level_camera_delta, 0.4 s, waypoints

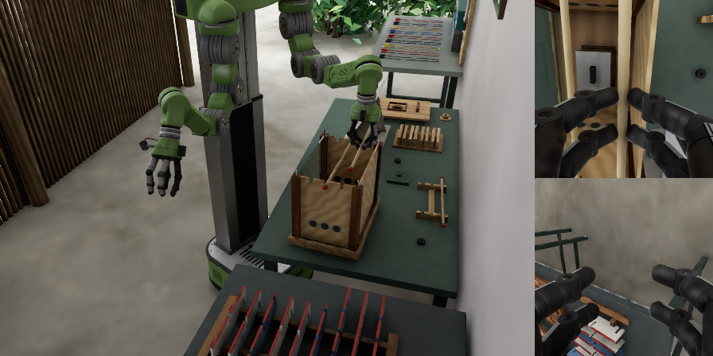R -328 733 1107, -16 82 -55, 23 57 79, 46, tips 18 -31 147, 18 31 147, -18 31 147, -18 -31 147. L 288 744 1369, 1 100 2, 93 0 -38, 5, tips 18 9 146, 18 -12 146, -18 -12 146, -18 10 147. Base. Camera 1085, -2 54 84, 100 4 0

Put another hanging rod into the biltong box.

R500500500500500500499t500500500i500500500m500500500r500500500 L474541488499501501495t500497499i500505498m500504499r500497499 B500500500
